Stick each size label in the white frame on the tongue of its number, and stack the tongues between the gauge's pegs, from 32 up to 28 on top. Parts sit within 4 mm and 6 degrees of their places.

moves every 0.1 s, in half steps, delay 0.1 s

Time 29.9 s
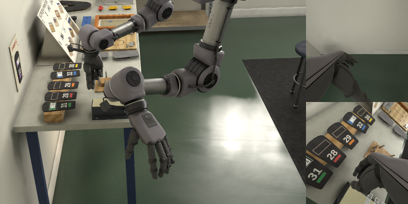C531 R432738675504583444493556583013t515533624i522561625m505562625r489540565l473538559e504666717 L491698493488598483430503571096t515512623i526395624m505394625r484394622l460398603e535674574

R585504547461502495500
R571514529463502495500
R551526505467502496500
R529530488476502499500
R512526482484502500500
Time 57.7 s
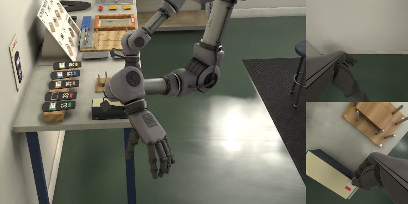C531 R471749673506550414497587550000t515539625i521552626m505552626r489540566l473538559e528650728 L490698493488598483430504571096t515512623i526395624m505394625r484394622l460398603e535674574

R500500500t501511496i500496497
Rm500495498r500500497
R500498500t501508497m500496498r500500497l500500498
R500486500t501506498i500497499m500497498l500500498
R500474500t500505499m500498499r500500497l500500498
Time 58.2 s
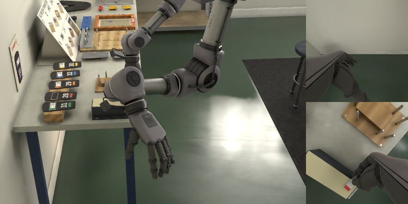C531 R471748673506550414497587550000t515541624i521552625m505551625r489540562l473538556e528650728 L490698493488598483430504571096t515512623i526395624m505394625r484394622l460398603e535674574

R496460501t500504499l500500498
R486454502502500500500t500503499i500497499r500501498l500501498
R460462501506500501500i500498499m500498499
R434478503510500501500r500501499
R409490502514500500500t500503499m500499499r500501500l500501500
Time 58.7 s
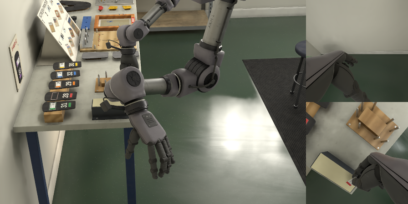C531 R465739673505553415497585553000t515540624i521553625m505551625r488541559l473539553e526646734 L491698493488598483430504571096t515512623i526395624m505394625r484394622l460398603e535674574

R396496504518500502500r500500501l500500501
R390498505520500501500
R390498505520500501500
R390498507518500502500
R390500507518500502500
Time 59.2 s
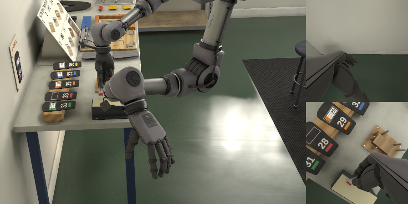C531 R438738675505566425496575566000t515540624i521553625m505552625r488541560l473539554e506655733 L491698493488598483430504571096t515512623i526395624m505394625r484394622l460398603e535674574

R390500505520500501500l500500501
R391500503520500501500t500502500r500500501
R391500503520500501500i500498500
R394500504520500501500
R398500504519500504500
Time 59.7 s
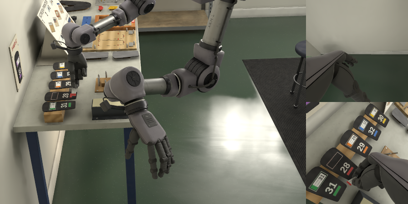C531 R409739677505578437495563578000t515540624i521553625m505552625r488541560l473539555e484664721 L490698493488598483430504571096t515512623i526395624m505394625r484394622l460398603e535674574

R406500505516500502500
R428500504514500502500
R454500502510500503500
R482502500
hold
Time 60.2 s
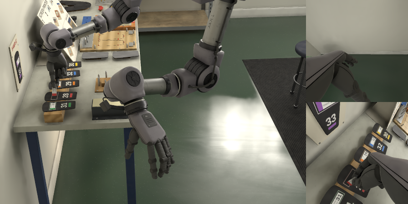C531 R390739678504585447494553584000t515540624i521553625m505552625r488541560l473539555e469668707 L490698493488598483430504571096t515512623i526395624m505394625r484394622l460398603e535674574

hold
hold
R499508494500492502500
R498516488501484506500
R499522494509486505500
R501524506519496504500
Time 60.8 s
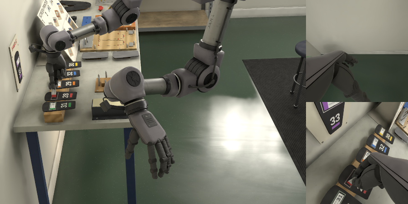C531 R390741677505585448489553584000t515540624i521553625m505552625r488541560l473539555e469669705 L490698493488598483430504571096t515512623i526395624m505394625r484394622l460398603e535674574

R499524508531500502500
R500520502536500501500
R501514494539500503500
R501510494541500505500
R503508492543500504500
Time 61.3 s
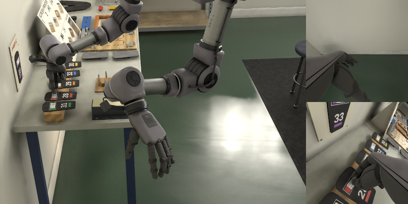C531 R390746679504596471486530594000t515540624i521553625m505552625r488541561l473539555e469672691 L490698493488598483430504571096t515512623i526395624m505394625r484394622l460398603e535674574

R501504490541500503500
R501504490539500503500
R501506490537500503500t500502499i500499499m500499500
R505512493529500502500t500501500i500499500
R509516495518500502500t500499500i500499500m500500499
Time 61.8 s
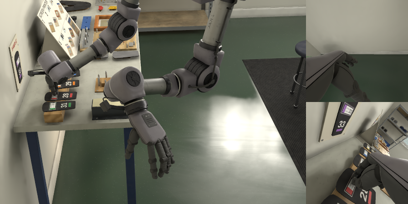C531 R390747678502600506485494599000t515540624i521553626m505552625r488541561l473539555e466673673 L490698493488598483430504571096t515512623i526395624m505394625r484394622l460398603e535674574

R512518500t500498501i500499500m500500499
R512520502t500496501i500500499m500500499
R513520504i500500499m500500499
Rt500492501i500502499m500502499
R513518508t500486501i501507499m500506499r500499502l500500501
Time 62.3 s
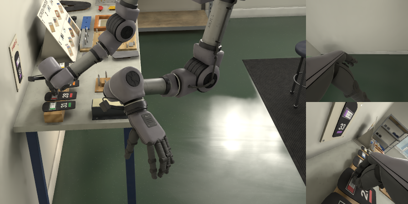C531 R390748677500599514485486598000t515543623i521556626m505555625r488541561l473539555e466672670 L490698493488598483430504571096t515512623i526395624m505394625r484394622l460398603e535674574

Rt500480502i501510499m500511500r500499503l500499503
R512516511t500474502i501514498m500515500r500499504l500499504
R510514511t500470503i501509500m500516499r500500503
R508512511t499467503m500516499r500500502
R508510511t499465504i500500501m500516500l500500501
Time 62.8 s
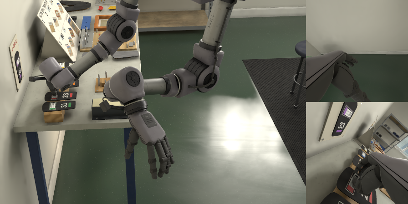C531 R391749678500599514485486598012t516539620i522569624m505563624r489540564l473538558e466673670 L490698493488598483430504571096t515512623i526395624m505394625r484394622l460398603e535674574

R507512507t499466504r500500501
Rt499485504m500500501
Rt499491503m500497501
Rt499492503
Rt499493503m500496500
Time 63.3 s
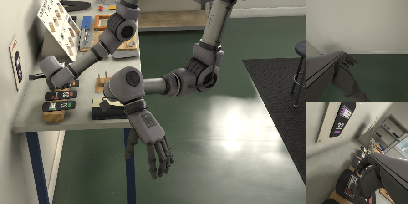C531 R390748680500599514485486598030t516528621i523571625m505577625r489540566l473538559e466673671 L490698493488598483430503571096t515512623i526395624m505394625r484394622l460398603e535674574

Rt499493503m500496500
Rt499493503m500496500
R508514503t499489503m500501500
R504506514i500501500m500503500
R499496522t499486503i500504500m500504500
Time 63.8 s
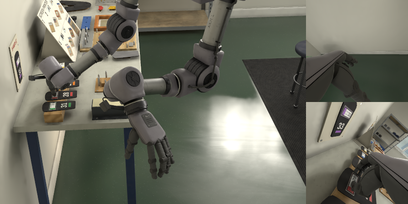C531 R390748679500599514485486598024t516532621i523571625m505572625r489540566l473538559e466673671 L490698493488598483430504571096t515512623i526395624m505394625r484394622l460398603e535674574

R500490514t499488502i501506500
R502488502t499492501
R503494494
R501504494
R503510495
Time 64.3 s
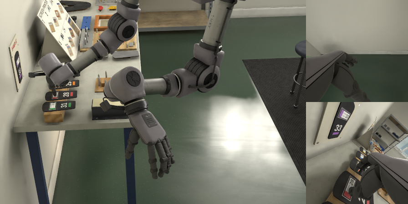C531 R391746681501599514485486598044t515517624i523576625m505576625r489540566l473538559e467673673 L490698493488598483430504571096t515512623i526395624m505394625r484394622l460398603e535674574

R504512499
R504510501
Rt501500500
R504504501
R501498504t501500501
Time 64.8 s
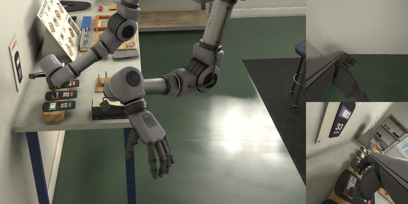C531 R391747680501599513485487598044t514517624i523577625m505576625r489540566l473538559e467673673 L490698493488598483430504571096t515512623i526395624m505394625r484394622l460398603e535674574

R497490510t501500501
R496484517
R496488529
R497494535
R496500531
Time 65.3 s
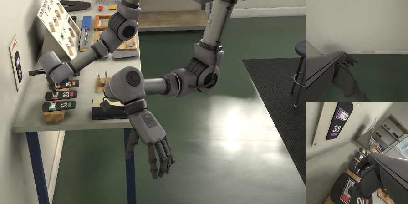C531 R390745684501599514485486598044t516517625i523577625m505576625r489540566l473538559e467673676 L491698493488598483430504571096t515512623i526395624m505394625r484394622l460398603e535674574

R499506520
R499510510
R500514502
R502514498
R504512497
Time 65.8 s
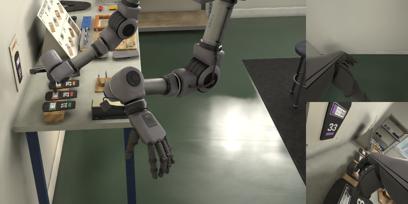C531 R390746689501599514485486598044t516517625i523577625m505576625r489540566l473538559e466673678 L491698493488598483430504571096t515512623i526395624m505394625r484394622l460398603e535674574

R506510499t500499499
hold
Rt500498500
R504508501
R504506501t500500501i500499500m500499500
R506500499498500498500t500504501i500495500m500495500
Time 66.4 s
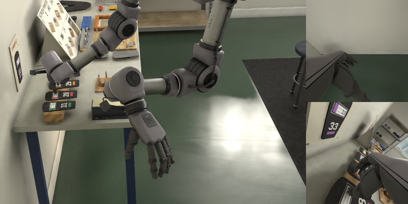C531 R390747688501599513485487598043t515518624i523577625m505576625r489540566l473538559e467673678 L490698493488598483430504571096t515512623i526395624m505394625r484394622l460398603e535674574

R506492497494500499500t500507500i499492500m500492500
R503474494484502500500t500510500i499490500m500490500
R501456490476502501500t500503500i500499500m500499500
R501450494472500500500t500504500i500499500m500499500r500500498l500500498
R502448498467500496500t500499500i500498500m500498500r500499500l500499500
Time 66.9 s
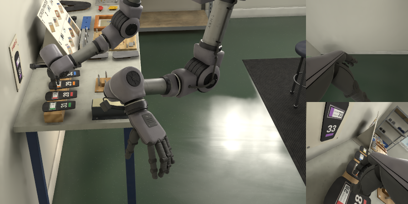C531 R390742686501600502486498599025t515527624i522568625m505567625r489540566l473538559e470673684 L490698493488598483430504571096t515512623i526395624m505394625r484394622l460398603e535674574

R498448502467500496500t500501500i500498500m500498500r500500501l500500501
R499448504467500494500t500504499i500498499r500501500l500501500
R499454504469500494500t500501500i500499500m500499500r500500501l500501500
R499460504471500496500m500499500
R498470502477500497500t500502500i500499500m500498500r500500499l500500499
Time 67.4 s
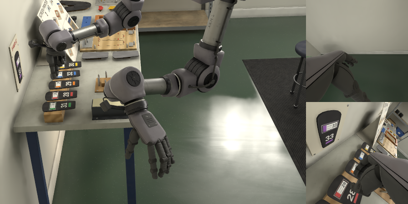C531 R391729685504596474486526595022t515529624i522566625m505566625r489541566l473538559e470670702 L490698493488598483430503571096t515512623i526395624m505394625r484394622l460398603e535674574

R500480502486500498500t500500501m500499500r500500499l500499501
Rt500501500l500499500
R500498500498500498500t500503499i500498500m500499500r500500499l500500499
R500500500t500501499i500502500m500501500r500500501l500501500
Rt500499500i500500501m500500501l500500501
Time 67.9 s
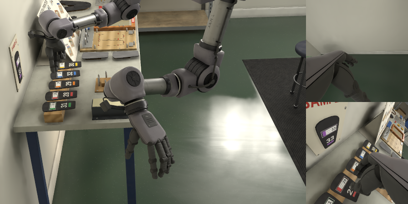C531 R391724685505593463487537592020t515530624i522565625m505565625r489540565l473537559e468666712 L491698493488598483430504571096t515512623i526395624m505394625r484394622l460398603e535674574

hold
Rm500499500
B497499501
B489498506
B477496514
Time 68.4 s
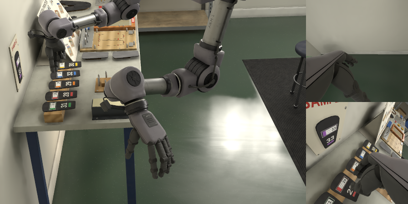C531 R391724685505593463487538592020t515529624i522565626m505564625r489540566l473537560e468666712 L491698493488598483430504571096t515512623i526395624m505394625r484394622l460398603e535674574

B464494522
B453491528
B445489533
B439488537
B436488539
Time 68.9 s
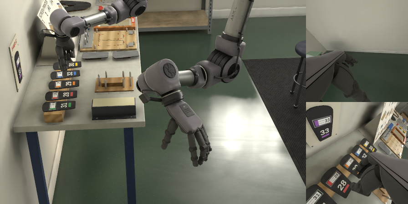C531 R403724688509593464478537590020t515529624i522565626m505564625r489540566l473537560e476666721 L521698507490598482423503564096t515512623i526395624m505394625r484394622l460398603e554674589

B434487540
B436487539
B440488537
B446490533
B455492527
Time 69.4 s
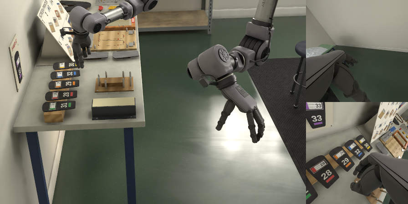C531 R420724695514593465466537586020t515529624i522565626m505564625r489540566l473537560e488666737 L562698532492598481415503552096t515512623i526395624m505394625r484394622l460398603e584674618

B465494521
B477496514
B489498507
hold
hold
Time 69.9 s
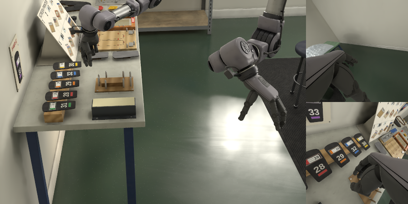C531 R427724698516593466461537584020t515529624i522565626m505564625r489540566l473537560e493666746 L578698544493598480412504547096t515512623i526395624m505394625r484394622l460398603e597674634

hold
hold
hold
hold
R503502504501484496500
R507506507503464492500
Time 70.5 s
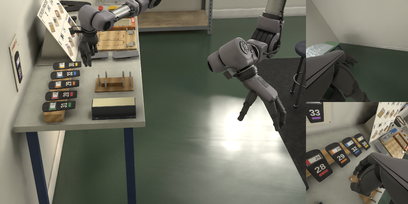C531 R426724698516593466461538584020t515529624i522565626m505564625r489540566l473537560e493666746 L577698543493598480412504548096t515512623i526395624m505394625r484394622l460398603e596674633

R512510513504440485500
R514512516504424483500
R515512522504412481500
R516512526504410481500
R514510530506408481500
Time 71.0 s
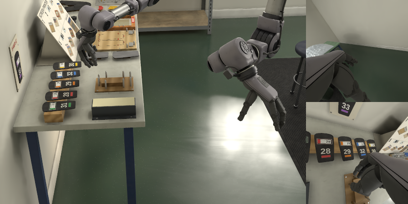C531 R430726702541590485427542553020t515529624i522565626m505564625r489540566l473537560e492664750 L577698543493598480412504548096t515512623i526395624m505394625r484394622l460398603e597674634

R513508533506408481500
R509508535506406481500
R505508538504406483500
R501508538504406485500
R499506540504406485500
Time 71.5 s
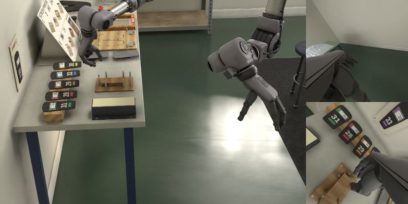C531 R433728712550581530418555487020t515529624i522565626m505564625r489540566l473537560e490661755 L577698543493598480412504548096t515512623i526395624m505394625r484394622l460398603e597674634

R495506537504408485500
R489506538502408488500
R487504536503408490500
R483504537505406489500
R480504531505406489500
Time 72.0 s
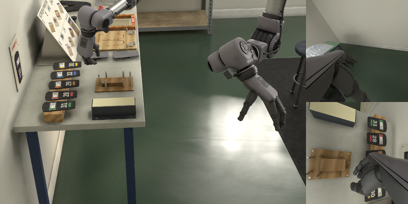C531 R430730724518576563460564434020t515529624i522565626m505564625r489540566l473537560e489657760 L577698543493598480412504548096t515512623i526395624m505394625r484394622l460398603e597674634

R477506527503406492500
R475504526503408492500
R475504524503406494500
R474504518503406494500
R474504514503410495500
